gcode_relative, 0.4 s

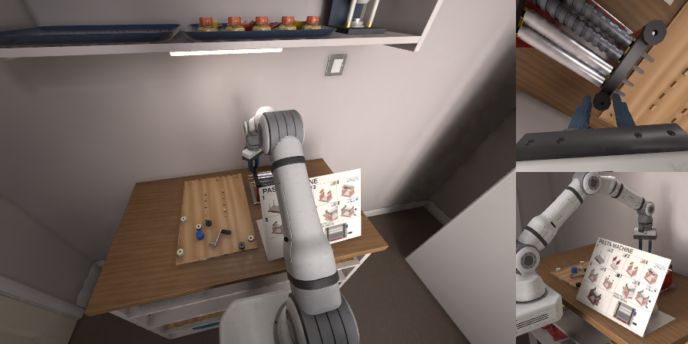R 713 24 997, 0 0 -100, -64 77 0, 33. Base. Camera 6 135 1608, 73 -14 -67, -18 -98 0

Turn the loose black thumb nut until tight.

G91 G1 X-0.4 Y0.3 Z0.7 A0.1 B-0.1 C-1.7 S0.0
